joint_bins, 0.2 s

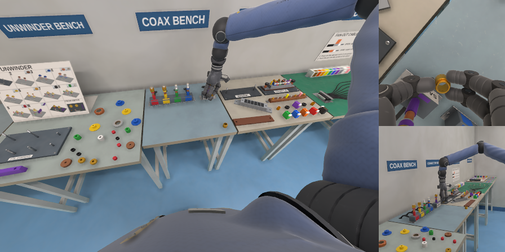R joints 118 41 -125 104 -68 19 20, 762 -278 58, -3 4 -100, -64 77 6, 14, tips 0 -21 158, 15 16 160, -15 16 160. Torso joints 551. Base. Camera 132 -20 562, 63 -11 -77, -18 -98 0

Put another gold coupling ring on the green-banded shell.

136 126 127 127 124 137 99 1 128 128 128 128 127 128 128 127 127 128 128 128 128
